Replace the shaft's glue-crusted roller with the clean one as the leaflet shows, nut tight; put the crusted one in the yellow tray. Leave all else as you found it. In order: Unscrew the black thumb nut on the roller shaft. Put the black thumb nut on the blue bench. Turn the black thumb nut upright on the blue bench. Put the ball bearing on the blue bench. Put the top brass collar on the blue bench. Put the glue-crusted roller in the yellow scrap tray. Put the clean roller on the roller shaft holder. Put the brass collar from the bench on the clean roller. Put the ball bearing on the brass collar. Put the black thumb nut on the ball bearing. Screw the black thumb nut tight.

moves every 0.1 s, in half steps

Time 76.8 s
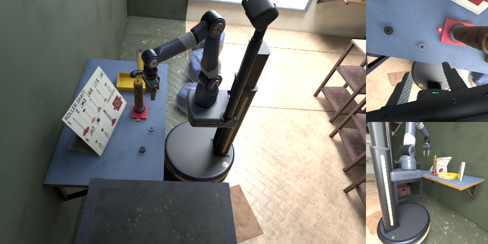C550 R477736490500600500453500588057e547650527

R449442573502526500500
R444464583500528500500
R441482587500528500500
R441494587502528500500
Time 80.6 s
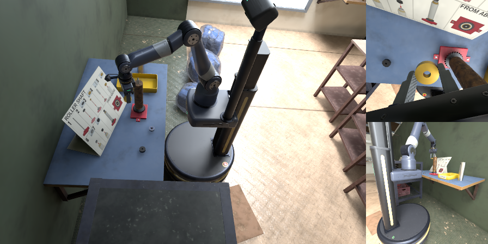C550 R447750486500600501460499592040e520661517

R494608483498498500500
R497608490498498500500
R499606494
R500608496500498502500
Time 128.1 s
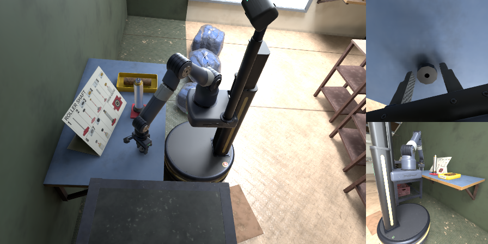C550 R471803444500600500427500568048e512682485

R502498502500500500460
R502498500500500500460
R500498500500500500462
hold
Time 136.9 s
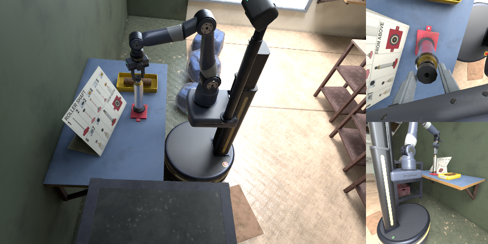C550 R459734516500600500584500555042e538651531

R502500502498390500500
R502498502498390500500
R500498502500388500500
R500500500500390500500
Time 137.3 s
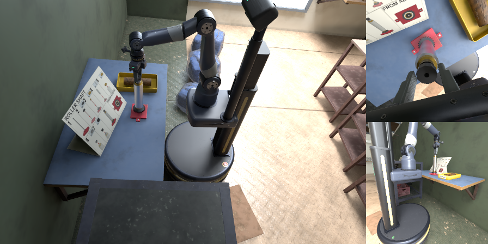C550 R459734517500600500515499599042e538651531

R500500500498390500500
R502498502498392500500
R502498502500392500500
R502500502500390500500
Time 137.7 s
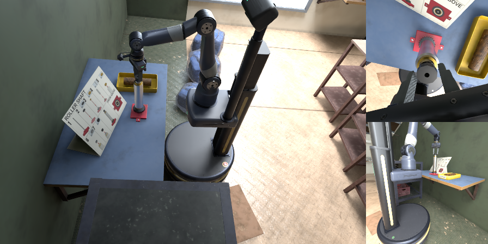C550 R459734516500600500438500578042e538651531

R500500500498390500500
R500500500498388500500
R500498502500388502500
R502498502500390502500
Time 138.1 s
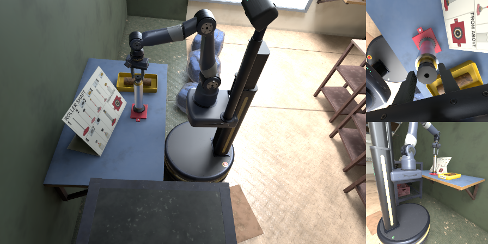C550 R459734517500600500400500506042e538651531

R502498500500392500500
R500500500500390500500
R500500502498392500500
R502498502498392500500
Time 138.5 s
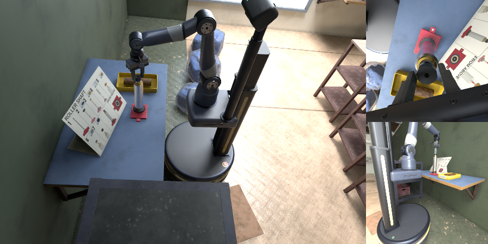C550 R459734517500600500429500430042e538651531

R500498500500394500500
R500498500500408500500
R502500502498430500500
R502500502498462500500
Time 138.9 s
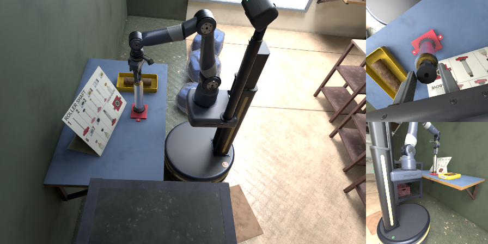C550 R459734517500600500482500402042e538652531

hold
hold
R502498500500500502460
R502498502500500502460
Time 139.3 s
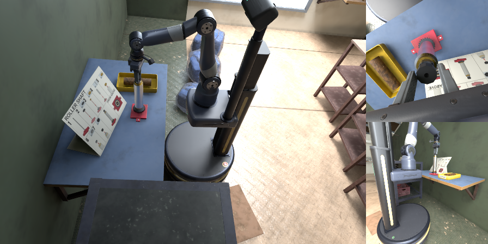C550 R459734516500600500485500401036e538651531

R500500502500500500460
R500500500
R500500500500506500500
R500500500500540500500
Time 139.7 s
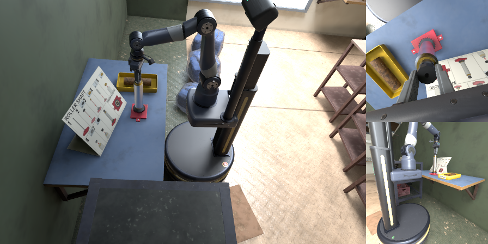C550 R459734516500600500479500402032e538651531

R500500500500576500500
R500500502502598500500
R500500502502606500500
R500500502502610498500
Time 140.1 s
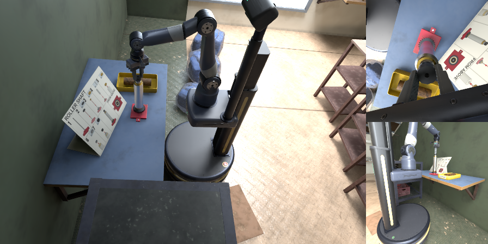C550 R459734516499600500419499441032e538651531

R500500502502610498500
R500500502502612498500
R500500502502612498500
R500500502500610498500
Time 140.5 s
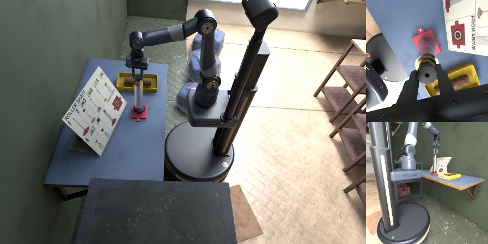C550 R459734516499600500402499521032e538651531

R500500502500612498500
R502500502500612498500
R502500502500610498500
R502500502500608498500
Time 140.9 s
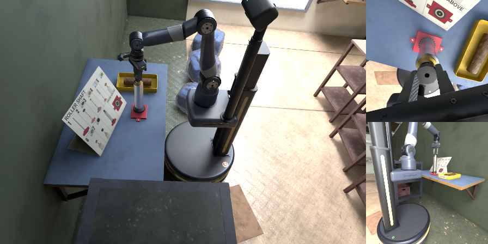C550 R458734516499600500442499581032e538651531

R502500502500610498500
R502500500500610498500
R502500500500608498500
R502500500500610498500
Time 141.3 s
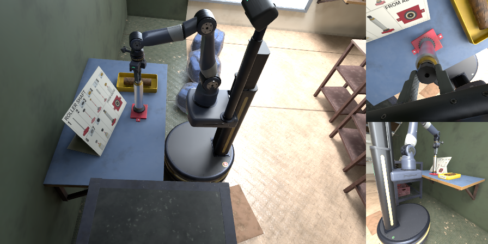C550 R458734517499600500531500595032e538651531

R502500500500610498500
R502500500500612498500
R502500500500612498500
R502500500500608498500
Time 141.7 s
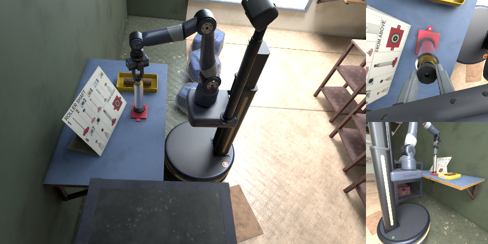C550 R459734517500600500591500541032e538651531

R502500500500610498500
R500500500500612498500
R500500500500610498500
R500500500500608498500
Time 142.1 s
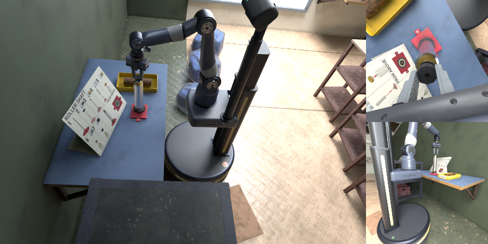C550 R459734517500600500591500459032e538651531

R500500500500606500500
R500500500500592500500
R500500500500572500510
R500500500500540500500
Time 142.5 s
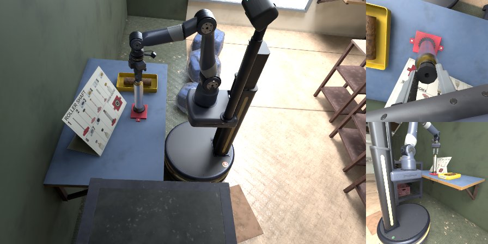C550 R459735517500600500554500416035e538651531

hold
R502500502500502500500
hold
hold
R500498500
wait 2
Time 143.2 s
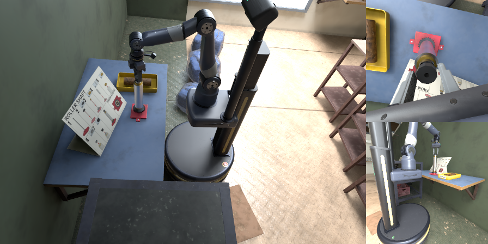C550 R459735516500600500549500413042e538651531

R502500502500466500500
R502498502500428500500
R502498500498406500500
R502498500498396500500
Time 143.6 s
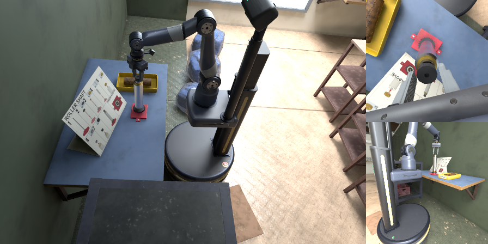C550 R459735516500600500582500443042e538651531

R500500502500392500500
R500500502500390500500
R502500500500390500500
R502500500498392500500
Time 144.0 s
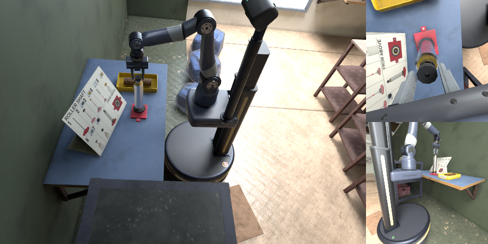C550 R459735516500600500597500523042e538652531

R502498502498392500500
R500498502500390500500
R502500502500392500500
R502500500498392500500
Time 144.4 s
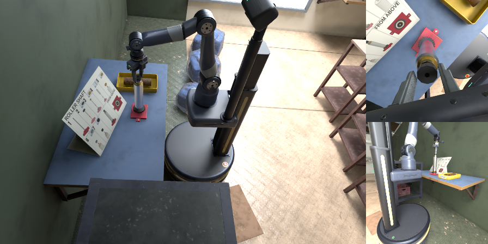C550 R459735516500600500549500587042e538652531

R500498502498390500500
R500498502500388500500
R502500502500390500500
R502500500500392500500
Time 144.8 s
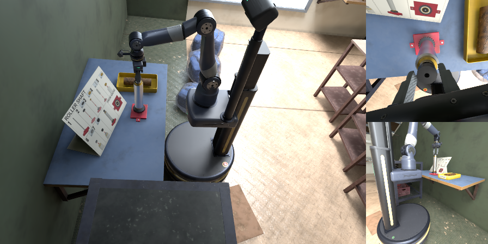C550 R459735517500600500478500598042e538652531

R500500500498390500500
R500500500498388500500
R502498502500390500500
R502498502500390502500
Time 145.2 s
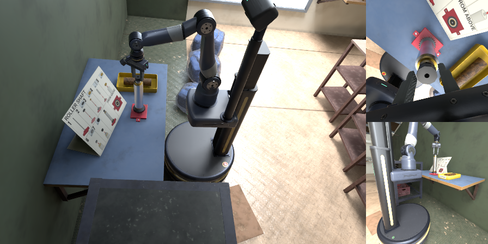C550 R459735516500600500408500540042e538652531

R502500500498390500500
R502500500498390500500
R500498502500390500500
R500498502500390502500
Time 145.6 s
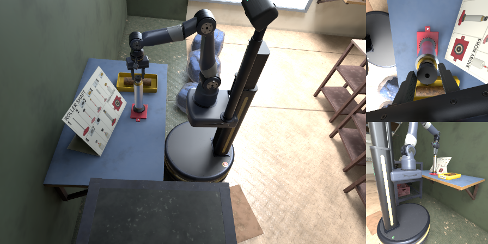C550 R459735516500600500409500458042e538652531

R500500500498390502500
R502500500498394500500
R502498502500410500500
R500498502500430500500
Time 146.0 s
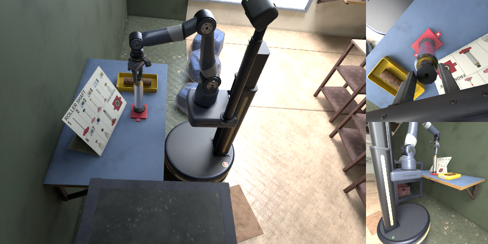C550 R459735516500600500457500410042e538651531

R502500502500460500500
R502500500
hold
R500498502500500500460
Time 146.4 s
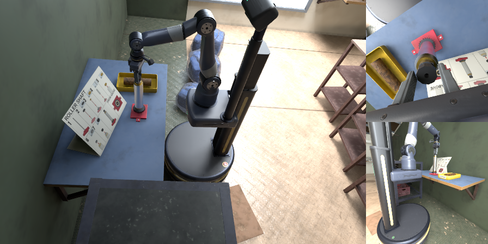C550 R459735516500600500481500402042e538651531

R500498502500500500460
R502500502500500500460
R502500500
R502500500500508500500
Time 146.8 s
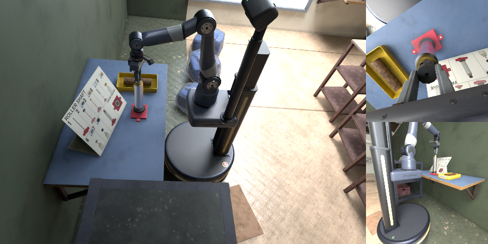C550 R459734517500600500481500402032e538652531

R502500500500540500500
R502500500500574500500
R502500500500596500500
R502500500500606500500
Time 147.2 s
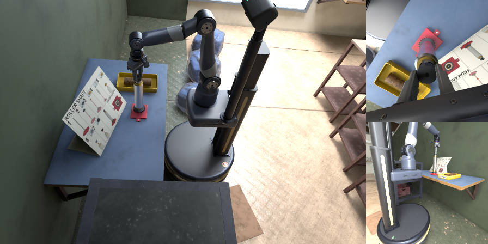C550 R459735517500600500437500422032e538651531

R502500500502610500500
R502500500502610500500
R502500500502610500500
R502500500502608498500
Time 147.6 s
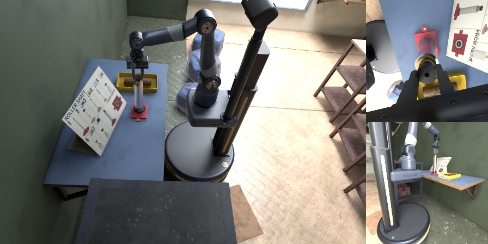C550 R459735517499600500400499494032e538651531

R502500500502610498500
R502500500502610498500
R502500500502612498500
R502500500502612498500
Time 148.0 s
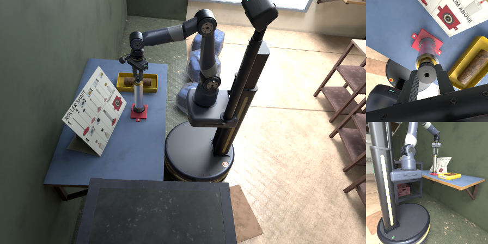C550 R459735517499600500429499571032e539651531

R500500500500610498500
R500500500500610498500
R500500500500608498500
R500500500500610498500
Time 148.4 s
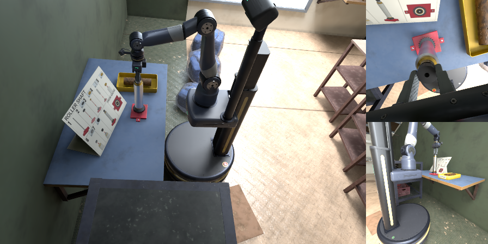C550 R459735517499600500505500600032e538651531

R500500500500610498500
R502500500500612498500
R502500500500610498500
R502500500500608498500
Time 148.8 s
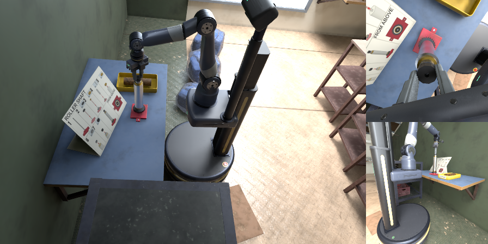C550 R459735516499600500571500571032e538651531

R502500500500608498500
R502500500500610498500
R502500500500612498500
R502500500500608498500
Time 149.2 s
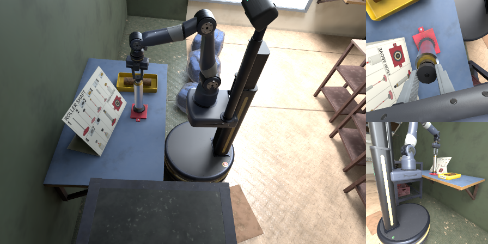C550 R459735516500600500599501485032e538651531

R502500500500608498500
R502500500500608498500
R502500500500592498500
R502500500500572498510
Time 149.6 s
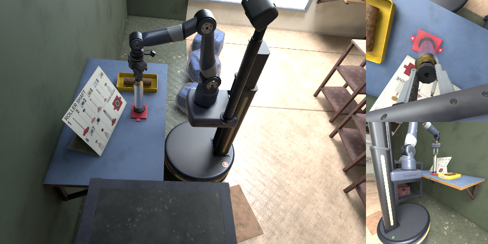C550 R459735516500600500560500420032e538651531

R502500500500538498500
R500500502500512500500
R500500502500502500500
hold
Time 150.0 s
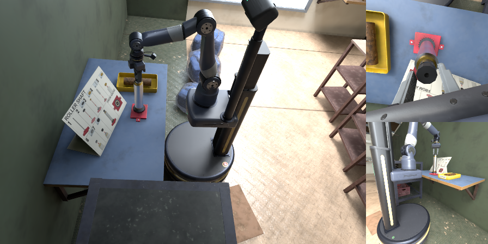C550 R459735516500600500545500411042e538652531

hold
R502498500500456500500
R502498500498412500500
R502498502498394500500
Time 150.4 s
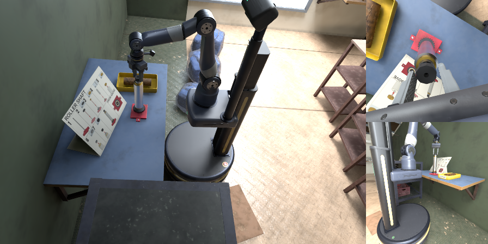C550 R459735516500600500571500430042e538652531

R502500502498390500500
R502500502500390500500
R500500502500390500500
R500498500498390500500
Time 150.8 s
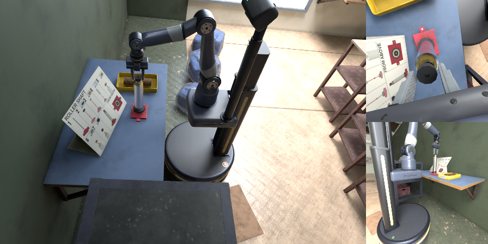C550 R459735516500600500599499515042e538652531

R502498500498390500500
R502498502498390500500
R502500502498390500500
R500500502500390502500
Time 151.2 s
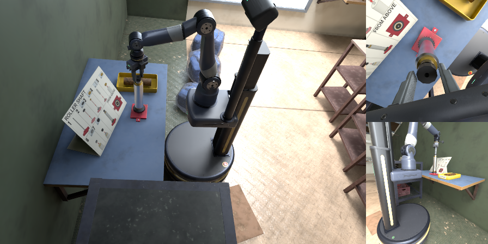C550 R459735516500600500555500583042e538652531

R502500500500390502500
R502498500500390500500
R500498502500390500500
R500500502498390500500
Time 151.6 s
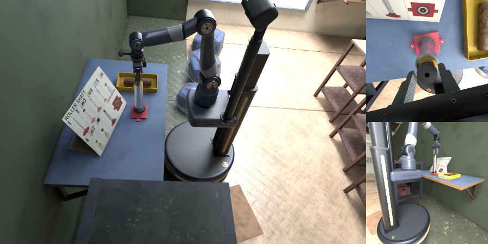C550 R459735516500600500474500597042e538651531

R502500500498390500500
R502498500500392500500
R500498502500392500500
R500500502500390500500
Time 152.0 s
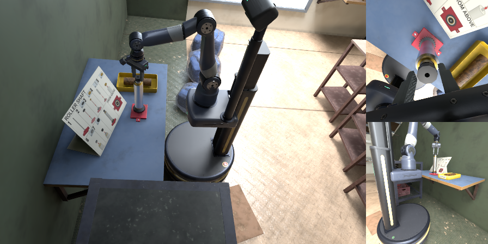C550 R459735517500600500411500546042e538651531

R500500500500390500500
R502498500498390500500
R502498502498394500500
R502500502500410502500
